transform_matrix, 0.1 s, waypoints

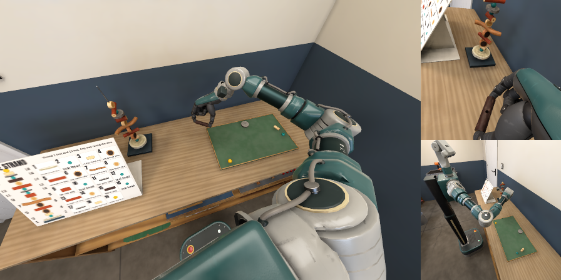R 495 -196 243, -22 26 -94, 77 64 0, 36, tips 15 12 124, 15 81 126, 7 43 68, -10 41 60, -21 40 54. Base. Head -28 55. Camera 117 -39 689, 51 -26 -82, -46 -89 0
matrix: -0.600 0.769 -0.222 0.495 0.722 0.640 0.264 -0.196 0.345 -0.002 -0.939 0.243; gripper: 0.036; thumb: 0.015 0.012 0.124; index: 0.015 0.081 0.126; middle: 0.007 0.043 0.068; ring: -0.010 0.041 0.060; little: -0.021 0.040 0.054
base: 0.000 0.000 0.000
head: -0.481 0.955

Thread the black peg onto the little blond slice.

matrix: -0.550 0.811 -0.197 0.523 0.763 0.585 0.276 -0.154 0.339 0.001 -0.941 0.275; gripper: 0.021; thumb: 0.016 0.017 0.124; index: 0.016 0.077 0.125; middle: 0.007 0.043 0.069; ring: -0.010 0.041 0.059; little: -0.021 0.040 0.055
base: 0.000 0.001 0.000
head: -0.480 0.955
